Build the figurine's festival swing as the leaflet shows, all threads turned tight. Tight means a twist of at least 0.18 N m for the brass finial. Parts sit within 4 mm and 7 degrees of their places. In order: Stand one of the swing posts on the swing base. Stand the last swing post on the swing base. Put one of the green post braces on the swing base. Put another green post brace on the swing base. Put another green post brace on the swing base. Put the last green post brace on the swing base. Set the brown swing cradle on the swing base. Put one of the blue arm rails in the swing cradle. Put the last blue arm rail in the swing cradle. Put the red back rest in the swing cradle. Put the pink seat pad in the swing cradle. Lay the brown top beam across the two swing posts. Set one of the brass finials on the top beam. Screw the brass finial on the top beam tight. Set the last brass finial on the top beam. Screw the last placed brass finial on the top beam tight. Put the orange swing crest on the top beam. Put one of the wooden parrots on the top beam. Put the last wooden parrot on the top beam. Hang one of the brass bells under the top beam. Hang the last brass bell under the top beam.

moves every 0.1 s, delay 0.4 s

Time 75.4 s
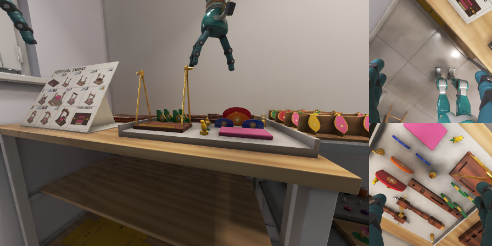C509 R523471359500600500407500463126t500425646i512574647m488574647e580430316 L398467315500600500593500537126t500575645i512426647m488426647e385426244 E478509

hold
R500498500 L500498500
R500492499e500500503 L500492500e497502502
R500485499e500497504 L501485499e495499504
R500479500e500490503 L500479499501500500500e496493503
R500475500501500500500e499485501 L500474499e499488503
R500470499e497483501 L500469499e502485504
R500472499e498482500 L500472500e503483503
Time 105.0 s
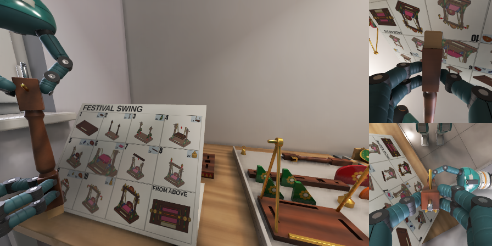C511 R437497301515598485432499427018t500482645i512518646m488517646e503445314 L436540298569500572428499569018t500518645i512483645m488483645e405524183 E454511

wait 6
Lt500487495i500509497m500509497
L500500500t500501500i500501500m500501500
Lt500501500i500499500m500499500
Lt500502500i500498500m500498500
R500499500 Lt500503500i500496500m500496500
Lt500508500i500491500m500491500
Lt500510500i500490501m500490501
Lt500507500
hold
Lm500498500
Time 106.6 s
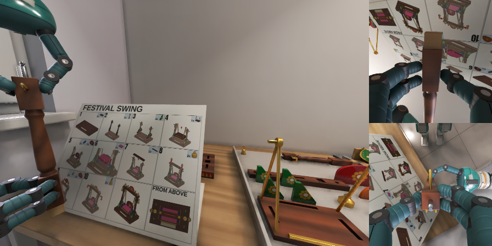C511 R437497301515598485432499427018t500482645i512518646m488517646e503445314 L436540298569500572428499569026t500523646i512480646m488480646e404524183 E454511

hold
Li500499500
L496500496
L490500489
L482498480499500501500
L477494472497500503500
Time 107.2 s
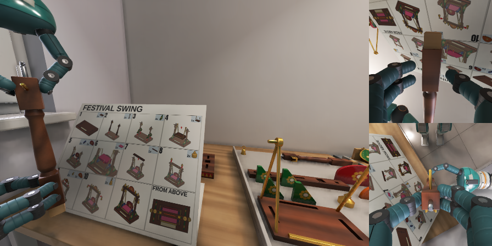C511 R437497301515598485432499427018t500482645i512518646m488517646e503445314 L436540298569500572428499569043t500531646i512471647m488471646e404524183 E454511

L474488464493500506500t500495500i500505500m500505500
L475481458488500511500
R501495502500494501500 L477475455485500515500t500495500i500505500
R503488507499483503500 L478474455484501515500t500497499
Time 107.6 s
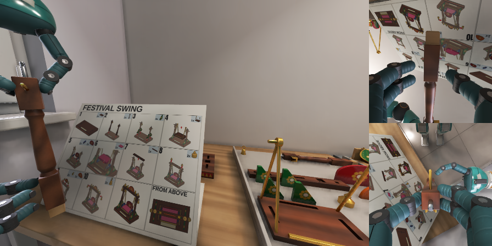C511 R437497301515598485432499427018t500482645i512518646m488517646e503445314 L431540292569502572428499569043t500531646i512470647m488470646e403523179 E454511

R505481511499471505500 L478474455484501515500t500489497i500508498m500507498
R506476515499461506500 L477474456484500515500t500497500i500502500m500502500
R507472516499456507500 L477474456484500515500t500492498i500506499m500506499
R507472516499455508500 L478475456484501515500t500504501i500498501m500498501
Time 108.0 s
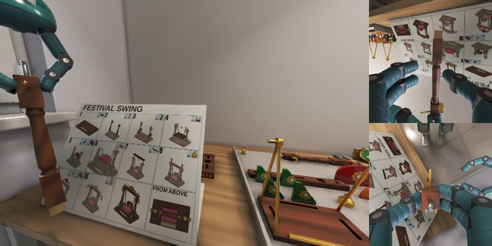C511 R438496302515598486437498423018t500482645i512518646m488517646e503445314 L421532274566526570428499569034t500526646i512475647m488475646e394505163 E454511

R507472517499455508500e513486502 L478474456484501515500m500498501
R507472518499455508500e514484501 L478474456484501515500
R507471517499455507500e513486500 L478475456483501515500
R507472516500455507500e512487500 L479476456483500515500
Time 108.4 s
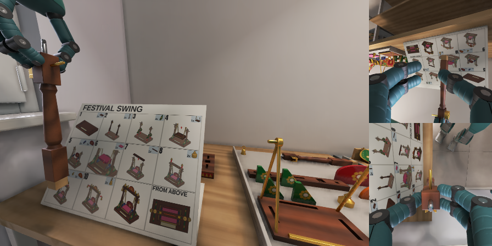C511 R440485308512599491489493401018t500482644i512518646m488517646e506442315 L410522255557556560428500569022t500519644i512480646m488480646e392479149 E454511

R507472517501454506500e511488499 L478475457484500516500
R507472517501454506500e510488498 L478475457484501516500
R507473517502454505500e508487496 L479476457484501515500
R507472517503455504500e506485493 L479476457484501515500
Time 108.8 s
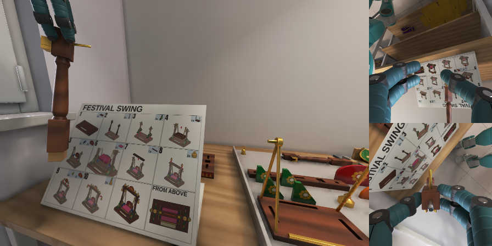C511 R443473316505600495553494415018t500482644i512518646m488517646e511436316 L401511236542580543428500569029t500523645i512478647m488477647e397463139 E454511

R507471517505455504500e507486493 L479477458484501514500
R507472517506454503500e505490494 L480479461484500514500
R507472517507454503500e504490494 L484482468487500512500
R507473517507455503500e504488493 L489487477491501508500
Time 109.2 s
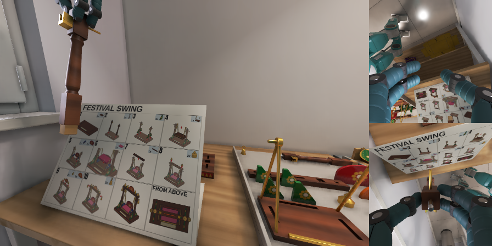C511 R446462323498600499594501467018t500482645i512518646m488517646e515431315 L391501216521595523428499569029t500523645i512477647m488477647e402455133 E454511

R507472517507455503500e504490493 L493492487495501505500
R507473517507454503500e500493494 L497498495497500502500
R508477520507454503500
R510485524507455503500
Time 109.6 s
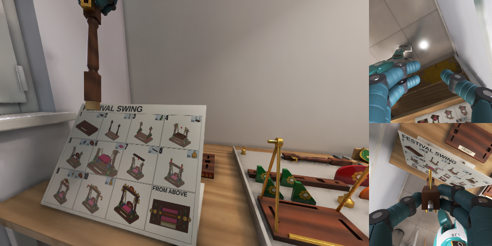C511 R449450330493600504594506533018t500482644i512518646m488517646e517426312 L383493200503600504428500569029t500523645i512477647m488477647e405452129 E454511

R512503529506462502500
R512523532505475501500
R512539533503487501500
R512546531
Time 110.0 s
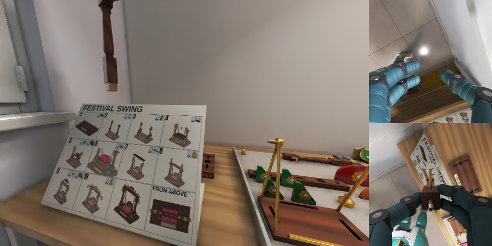C511 R452439339484599506554503584018t500482645i512518646m488517646e518423309 L381492198500600500428500569029t500523645i512477647m488477647e406451129 E454511

R511548529500498500500
R510549528
R510549528
R511549529
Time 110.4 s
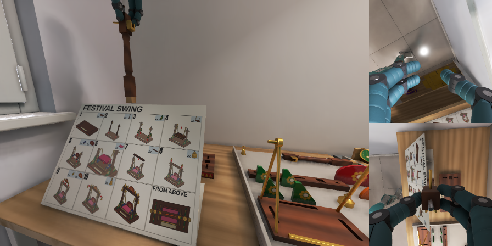C511 R457451352480598506524499597018t500482644i512518646m488517646e525428318 L381492198500600500428500569029t500523645i512477647m488477647e406451129 E454511

R511549529e514520512
R511549528e511522511
R510547527
R510544526
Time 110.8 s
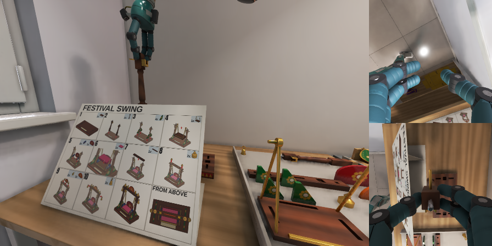C511 R462472364481598506523499597018t500482644i512518646m488517646e534439327 L381492198500600500428500570029t500523645i512477647m488477647e406451129 E454511

R509539522
R506527516 L500500500
R503514509
R501506503
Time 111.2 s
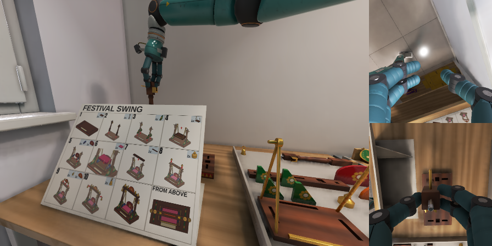C511 R467492376481598506523499597018t500482645i512518646m488517646e538449332 L382492198500600500428500569029t500523645i512477647m488477647e406451129 E454511

hold
hold
R500499500
R500502500500500501500
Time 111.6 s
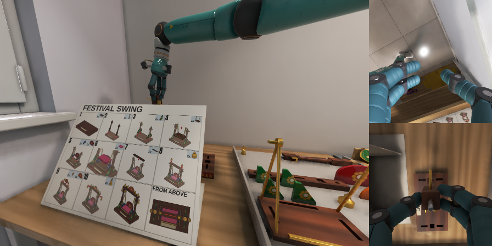C511 R469503382481598506523499597018t500482644i512518646m488517646e539455334 L382492198500600500428500570029t500523645i512477647m488477647e406451129 E454511

R500508501501499502500
R500510501502498502500
hold
hold
hold
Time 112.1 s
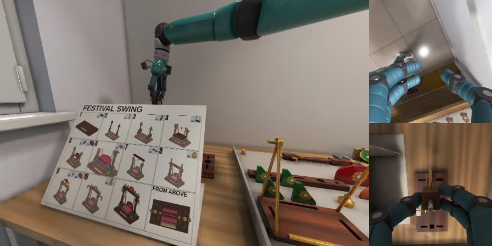C511 R469503382480598506523499597018t500482644i512518646m488517646e539455334 L382492198500600500428500569029t500523645i512477647m488477647e406451129 E454511

R499500500
R497502500
R497503500
R498504500
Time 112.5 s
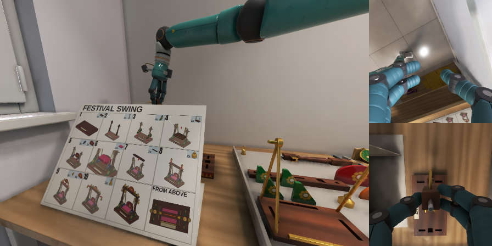C511 R469506382479597507521497598018t500482644i512518646m488517646e541456335 L382492198500600500428500570029t500523645i512477647m488477647e406451129 E454511

R499505500
R500505500
R500505500
R500505500
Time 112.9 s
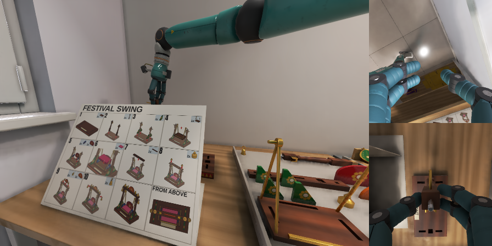C511 R468507382479597507521498598018t500482644i512518646m488517646e540457335 L382492198500600500428500569029t500523645i512477647m488477647e406451129 E454511

R500505500
R501507500
R501509500
R501511501
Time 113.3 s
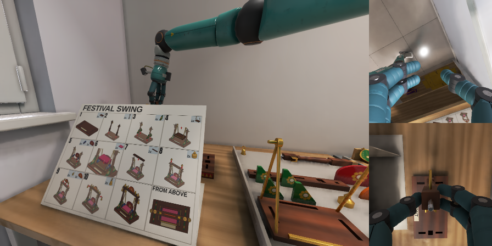C511 R468509382479597507521497598018t500482644i512518646m488517646e541458335 L382492198500600500428500570029t500523645i512477647m488477647e406451129 E454511

R500500501
Rt500523489
R499501501500500500500
hold
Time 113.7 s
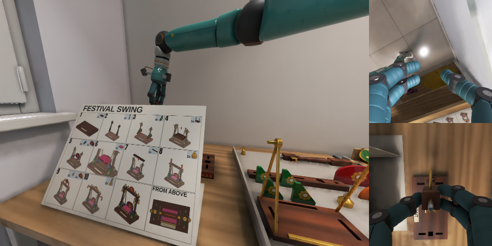C511 R468509382478597508521497598018t500483644i512518646m488517646e541458335 L382492198500600500428500569029t500523645i512477647m488477647e406452130 E454511

hold
hold
R501498500
R501495500
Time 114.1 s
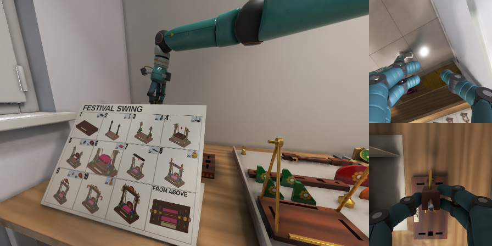C511 R468509382478597507521497598018t500483644i512518646m488517646e541458335 L381492198500600500428500570029t500523645i512477647m488477647e406451129 E454511

R500493500
R500493500
hold
hold
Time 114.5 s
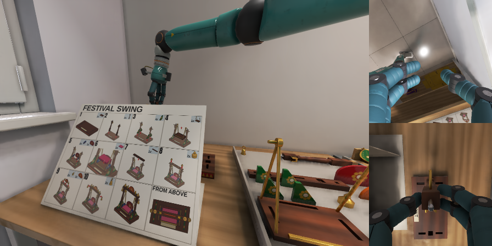C511 R468508382478597507521497598018t500483644i512518646m488517646e541458335 L382492198500600500428500570029t500523645i512477647m488477647e406451129 E454511

hold
hold
hold
hold
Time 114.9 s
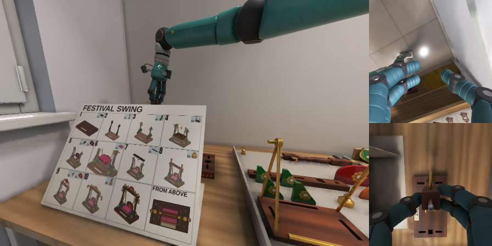C511 R468506382478597507521497598018t500483644i512518646m488517646e541457335 L382492198500600500428500569029t500523645i512477647m488477647e406451129 E454511

R499500500
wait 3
R502500499
R504500499
R504501499
R503502499
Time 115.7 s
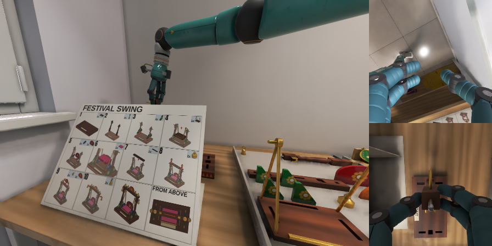C511 R468507382478597507521497598018t500483644i512518646m488517646e540457335 L382492198500600500428500569029t500523645i512477647m488477647e406451129 E454511

R503504499
R502505500
R500506500
R500506500
